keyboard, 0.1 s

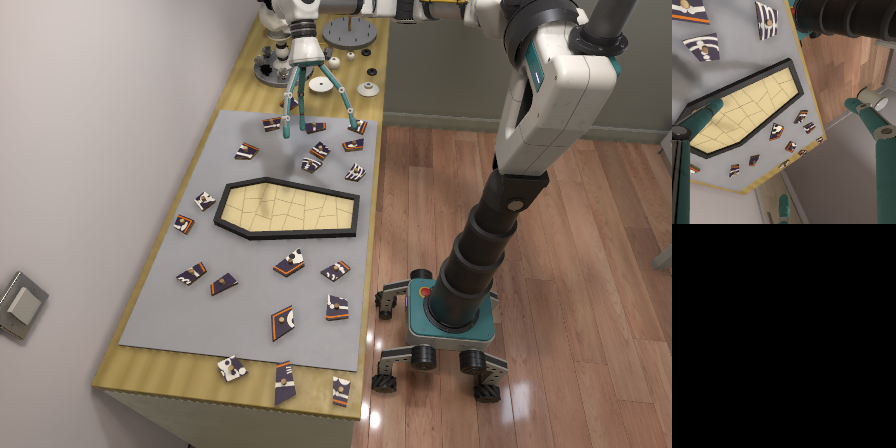R -57 680 796, 9 81 -58, 37 -57 -73, 175, tips 0 -96 200, 83 48 200, -83 48 200. Base. Camera 920, 0 80 60, 100 1 0

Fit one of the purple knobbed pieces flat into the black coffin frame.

> a5 r3 s13 i2 q2 j1
